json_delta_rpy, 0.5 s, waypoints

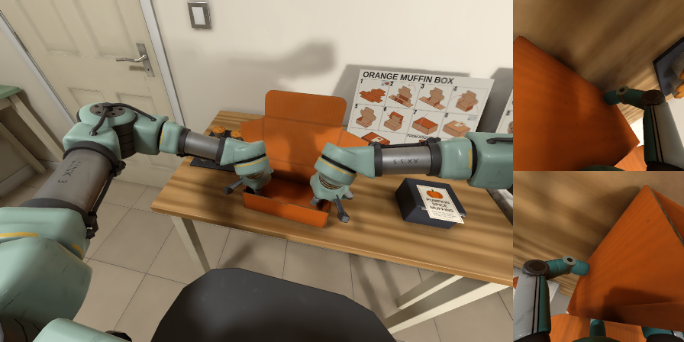R 545 -79 35, 43 -7 -90, 10 99 -3, 7, tips 0 -22 129, 2 3 130, -9 3 130. L 564 133 16, 50 4 -87, 19 97 16, 5, tips 0 16 132, 3 -6 132, -7 -5 132. Base. Head 14 44. Camera 101 21 526, 70 17 -69, 24 -97 0

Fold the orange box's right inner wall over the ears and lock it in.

{"right": {"position": {"x": 0.6, "y": -3.8, "z": -26.7}, "rotation": {"roll": -9.8, "pitch": 0.9, "yaw": -0.8}, "grip": 0.04, "thumb": {"thumb_x": 0.0, "thumb_y": 0.1, "thumb_z": -0.7}, "index": {"index_x": -6.1, "index_y": -4.9, "index_z": -5.4}, "middle": {"middle_x": 5.3, "middle_y": 0.0, "middle_z": -3.4}}, "left": {"position": {"x": 1.5, "y": 3.3, "z": -22.8}, "rotation": {"roll": 1.6, "pitch": -3.2, "yaw": 2.2}, "grip": 0.05, "thumb": {"thumb_x": 0.0, "thumb_y": -15.2, "thumb_z": -11.1}, "index": {"index_x": -19.2, "index_y": 14.6, "index_z": -21.1}, "middle": {"middle_x": 21.0, "middle_y": 13.5, "middle_z": -20.2}}, "base": {"forward": -0.1, "left": -0.1, "turn_left": 0.0}}
